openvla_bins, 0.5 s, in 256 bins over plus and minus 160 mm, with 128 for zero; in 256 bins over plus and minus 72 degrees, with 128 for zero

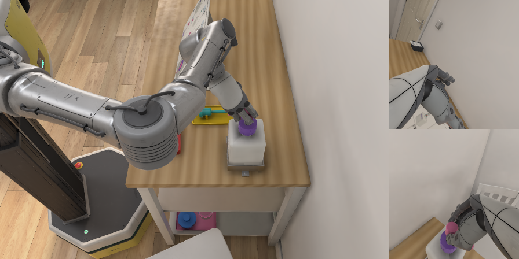R 153 -52 860, 48 39 78, 31 76 -57, 22, tips 15 30 134, 26 68 135, 7 68 135, -11 43 69. L -65 -547 991, 76 64 -11, -57 57 -60, 104, tips 9 10 133, 25 -112 135, 7 -113 135, -11 -113 131. Base. Camera 927, -8 -58 -81

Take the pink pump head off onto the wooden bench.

127 121 118 128 128 128 18 128 128 129 128 128 128 127 128 128 128 129 124 128 128 128 128 128 128 255 128 128 128 128 128 128 128 128 128 128 128 128 128 128 128
